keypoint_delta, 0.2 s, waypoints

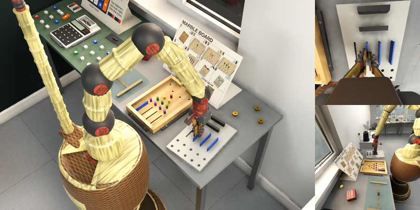R 119 1459 1028, 0 100 0, 74 0 -67, 4. Camera 1499, -4 77 64, 100 5 0

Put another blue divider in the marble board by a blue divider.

R500493500503500498496500504
